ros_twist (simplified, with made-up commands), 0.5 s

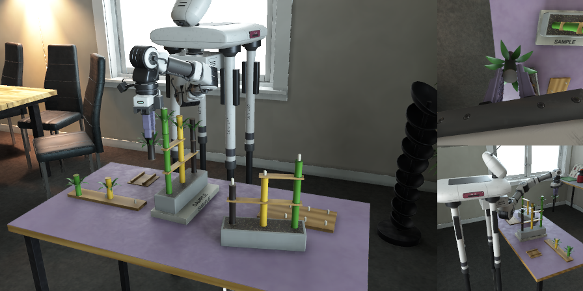R 830 218 400, 0 -1 -100, -96 -30 0, 22. Base. Camera 1712 898 761, -84 -42 -35, -45 89 -1

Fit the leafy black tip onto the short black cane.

twist: {linear: {x: -0.113, y: 0.165, z: -0.029}, angular: {x: 0.00, y: 0.00, z: -0.04}}
gripper: {position: 0.000}
cmd_vel: {linear: {x: 0.000, y: 0.000}, angular: {z: 0.000}}
